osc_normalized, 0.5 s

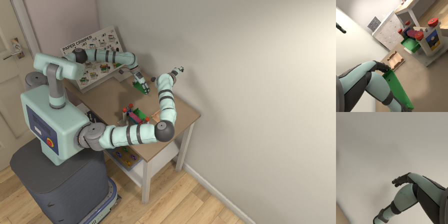R 648 -239 313, 47 7 -88, 87 13 48, 81, tips 13 -10 103, 18 89 104, 3 90 105. L 582 -29 116, 1 -1 -100, -2 100 -1, 81, tips 13 19 99, 18 -94 101, 3 -94 103. Base. Camera -280 -830 1363, 52 35 -78, 64 -76 9

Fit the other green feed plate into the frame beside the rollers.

[0.000, -0.002, 0.000, 0.000, 0.000, 0.000, -1.00, 0.000, 0.000, 0.000, 0.000, 0.000, 0.000, 0.000, 0.000, 0.000, -0.543, -0.436, 0.266, -0.008, 0.005, -0.100, -1.00, 0.000, 0.000, 0.000, 0.000, 0.000, 0.000, 0.000, 0.000, 0.000, 0.000, 0.000, 0.000]
